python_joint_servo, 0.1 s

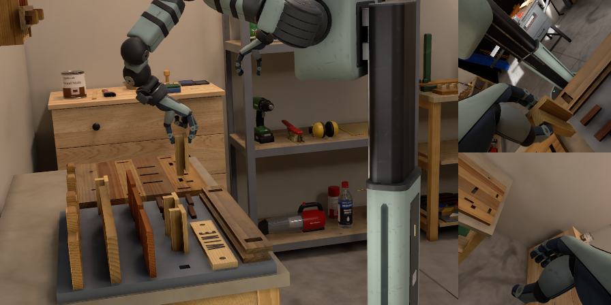R joints 149 77 33 118 52 7 -64, 468 -351 274, 1 0 -100, 98 18 1, 50, tips 13 8 105, 18 71 106, 3 71 105, -10 72 102. L joints 116 0 -37 96 -68 -49 -127, 374 275 181, 0 -1 -100, 79 61 -1, 28, tips 13 -19 104, 20 -59 106, 6 -60 105, -8 -36 47. Torso joints 832. Base. Camera -515 1731 540, 45 -86 -23, -89 -45 -5
right.servo_j([2.592, 1.349, 0.584, 2.063, 0.913, 0.115, -1.112])
right.gripper.move(0.050)
right.move_thumb(0.013, 0.008, 0.105)
right.move_index(0.018, 0.071, 0.106)
right.move_middle(0.003, 0.071, 0.105)
right.move_ring(-0.010, 0.072, 0.102)
left.servo_j([2.022, -0.006, -0.647, 1.667, -1.179, -0.851, -2.214])
left.gripper.move(0.028)
left.move_thumb(0.013, -0.019, 0.104)
left.move_index(0.020, -0.059, 0.106)
left.move_middle(0.006, -0.060, 0.105)
left.move_ring(-0.008, -0.036, 0.047)
torso.move(0.832)
base.move(0.000, 0.000, 0.000)

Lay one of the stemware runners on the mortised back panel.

right.move_middle(0.003, 0.070, 0.105)
left.servo_j([2.014, -0.049, -0.520, 1.613, -1.158, -0.826, -2.068])
left.gripper.move(0.013)
left.move_thumb(0.013, -0.028, 0.103)
left.move_index(0.019, -0.055, 0.105)
left.move_middle(0.006, -0.057, 0.104)
left.move_ring(-0.008, -0.035, 0.048)
